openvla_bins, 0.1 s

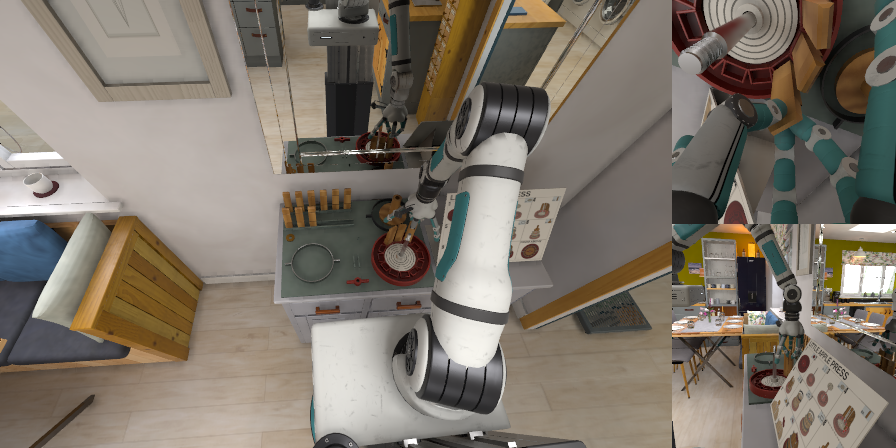R 281 -3 1021, 0 55 83, 43 -75 50, 6, tips 0 -9 146, 95 -31 143, 6 10 146, -6 10 146, -89 -29 145. Base. Camera 1017, 0 -55 -83

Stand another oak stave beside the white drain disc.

129 128 129 128 128 128 23 128 128 128 128 128 128 128 128 128 128 128 128 128 128 128 128 128 128
